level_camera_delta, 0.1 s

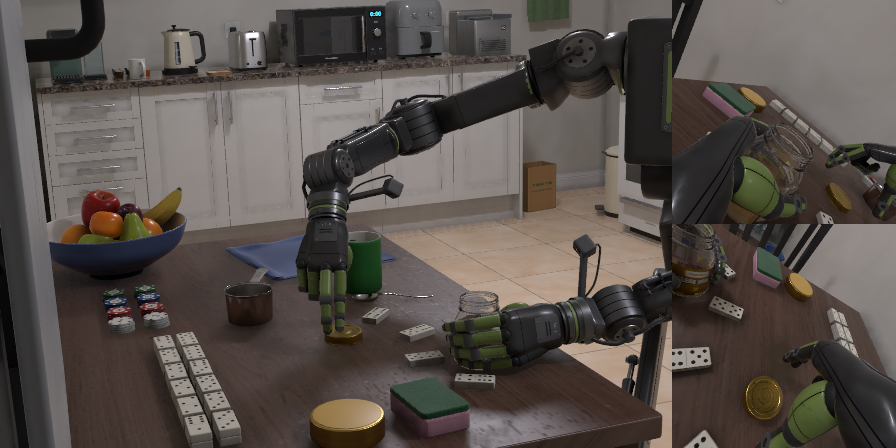R -18 462 1353, 0 100 1, -10 1 -99, 96, tips 15 -11 123, 23 105 125, 6 107 125, -10 41 66, -21 39 60. L 154 459 1253, -88 19 44, 47 13 87, 43, tips 15 -12 126, 21 -75 124, 4 -66 126, -12 -72 122, -27 -79 109. Camera 507, -1 24 97, 100 4 0

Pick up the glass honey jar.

R490482508500520500500t500499500i500500500m500500500r500500500l499500500 L500500500501500500485t499467496i499517498m500508497r500507498l502505500
